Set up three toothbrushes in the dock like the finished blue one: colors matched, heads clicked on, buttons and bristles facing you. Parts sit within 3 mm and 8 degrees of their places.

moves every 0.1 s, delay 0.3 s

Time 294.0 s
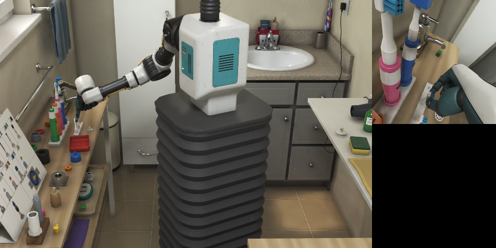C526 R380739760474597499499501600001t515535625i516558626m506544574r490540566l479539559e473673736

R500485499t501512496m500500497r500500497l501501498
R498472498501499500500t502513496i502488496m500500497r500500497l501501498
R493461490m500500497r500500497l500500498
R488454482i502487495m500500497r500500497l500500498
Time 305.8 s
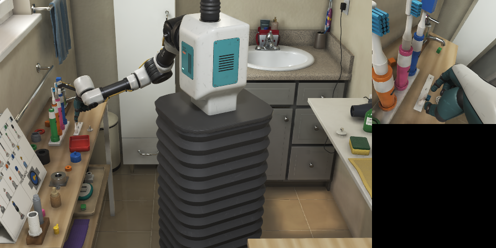C526 R381736748474597500498500600014t515527624i515567626m507544574r490540566l478539559e474675735

hold
hold
Rt500505500i501494500
hold
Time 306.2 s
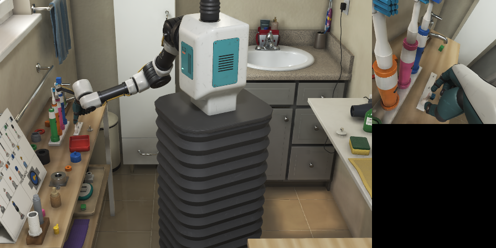C526 R380739748475597499498500600014t515527624i515567626m507544574r490540566l478539559e473678731

Rt499505500i500494500
Rt500504500i500494500
Rt500504500i500494500
Rt500504500i501494500
Rt500501500i500498499
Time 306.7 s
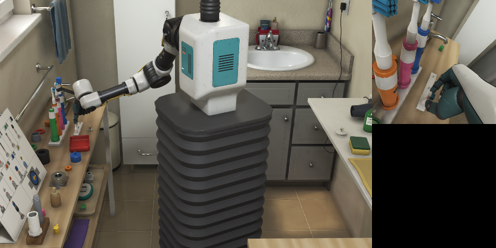C526 R380739748475597499498500600006t515531624i516561626m507544574r490540566l478539559e473678731

Rt500505498i501494497m500500499
Rt501510497i502490496m500500497r500500497l501500497
Rt501513495i502487495
R501491499i502488496m500500497r500500497
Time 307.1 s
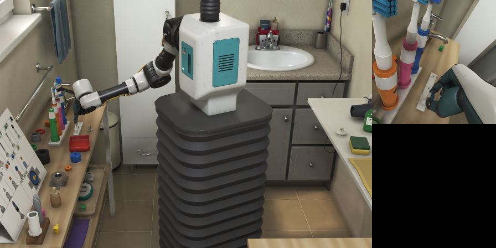C526 R380739748474597500498500600002t515533625i516557626m507544574r490540566l478539559e473678731

R501479499500500501500t501512496m500500497r500500497l501501498
R499467493m500500497l501501498
R498458483m500500497r500500497l500500498
R496452476i502487495m500500497r500500497l500500498
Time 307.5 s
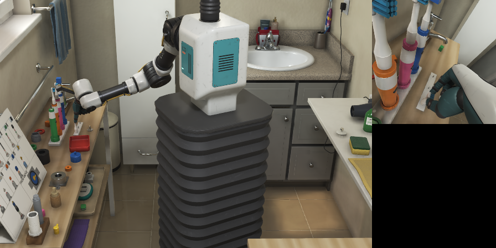C526 R380737748474597500498500600000t515535624i516555625m507544571r491540562l479539557e473676734

R495451473t502513496m500500497l500500498
R494450472m500500497r499501498l500501498
R495450472m500500497l500501498
R491453474r499501498
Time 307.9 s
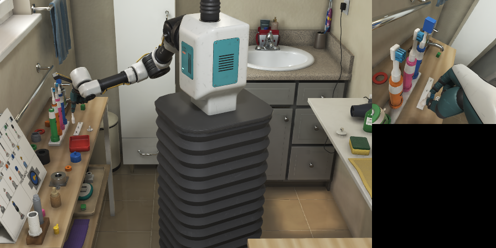C526 R379719741473596500498500600000t515535624i516555625m507544567r491540559l479540554e470669739

R482456476
R475467481m500501499r500501499l500501499
R471482488
R477493494
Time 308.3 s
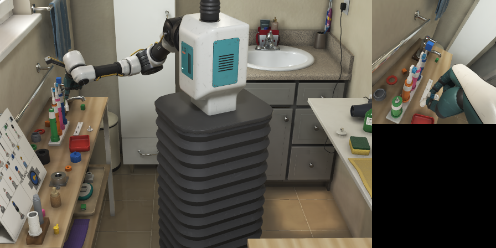C526 R375699730473596499498500600000t515535624i516555625m507544564r490541557l479541552e460670732

R489497497r500502499
hold
R502499500
hold
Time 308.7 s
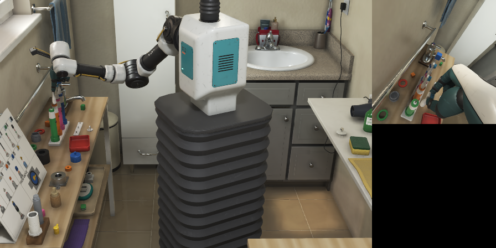C526 R365692726474597499498500600000t515535624i516555625m507545563r490542556l478542551e451675718

R499499500501501500500
R495500501501502498500
R492502501502503497500
R492502500502504497500
